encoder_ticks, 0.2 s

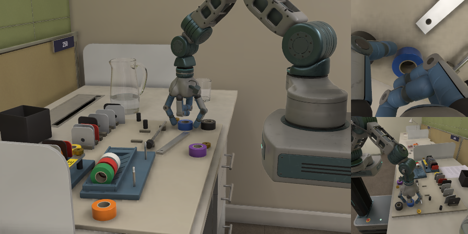R joints 84 -59 45 96 0 39 -16, 458 -346 38, 0 0 -100, 99 -16 0, 59, tips 0 -39 157, -18 0 123, 0 39 158, 22 0 94. Torso joints 574. Base. Camera 138 1038 480, 24 -93 -29, -97 -24 -1
3006,1380,2556,3137,2046,2496,1867,59,0,-39,157,-18,0,123,0,39,158,22,0,94,574,0,0,2048

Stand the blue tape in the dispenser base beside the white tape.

3006,1380,2556,3137,2046,2496,1867,47,0,-32,157,-24,0,111,0,32,158,24,0,99,574,0,0,2048
